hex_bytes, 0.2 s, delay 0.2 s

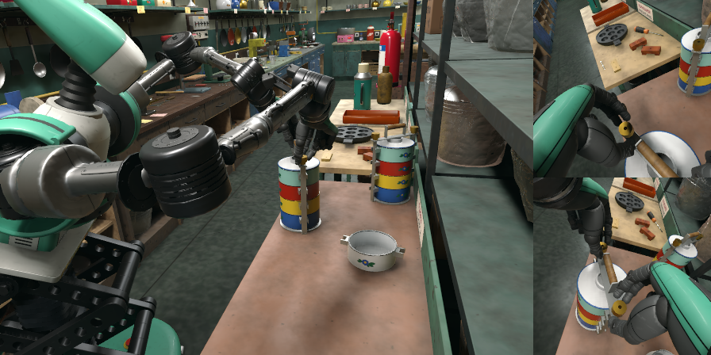R 68 295 835, -27 95 16, 51 0 86, 26, tips 15 26 124, 24 68 125, 6 68 125, -10 40 65, -21 40 59. L 54 294 961, 30 95 -9, -31 0 -95, 26, tips 15 -27 124, 24 -67 125, 6 -68 125, -9 -40 66, -22 -39 60. Base. Camera 507, -2 38 92, 100 6 0

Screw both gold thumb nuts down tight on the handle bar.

7FA800806800800800C0B80681A8097FF7D98008007E58008008008008008008008007F38027F2808830BD280080080080080C800800819800800800800800800800800800800
